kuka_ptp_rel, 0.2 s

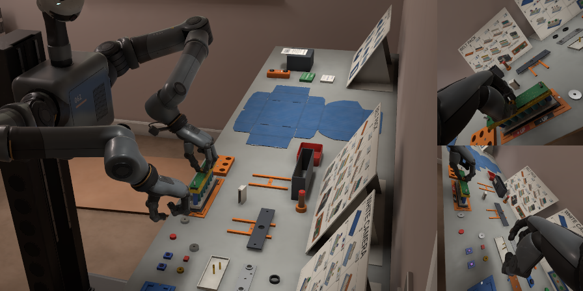R joints 23 107 -20 117 119 -50 -21, 516 -337 1012, 0 1 -100, 73 68 0, 14, tips 17 25 108, 26 68 109, 6 44 75, -13 40 67. L joints 95 53 -86 123 -126 80 -78, 463 12 942, 10 -3 -99, -99 -8 -10, 7, tips 16 -35 123, 25 -59 124, 6 -58 123, -14 -43 56. Torso joints 612. Base. Camera 983 -1344 1789, -29 83 -47, 95 31 -3

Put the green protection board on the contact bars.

R: GRIP(14.3)
L: PTP_REL {A1 0.03, A2 -0.04, A3 0.03, A4 -0.05, A5 0.06, A6 0.02, A7 -0.03}
L: GRIP(6.1)
L: SET_thumb({thumb_x -2.9, thumb_y 10.5, thumb_z 3.0})
L: SET_index({index_x 0.5, index_y -7.6, index_z 2.8})
L: SET_middle({middle_x 0.0, middle_y -2.6, middle_z 1.7})
